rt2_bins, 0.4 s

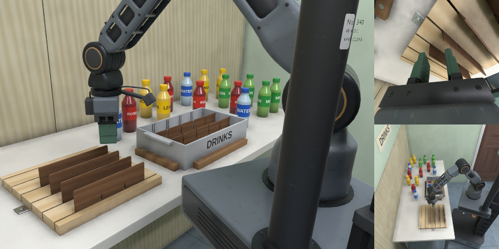R 433 264 101, 0 0 -100, -95 30 0, 32. Base. Camera -290 445 388, 83 -45 -33, -47 -88 4

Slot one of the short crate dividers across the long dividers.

0 124 155 128 129 128 186 167 128 128 128
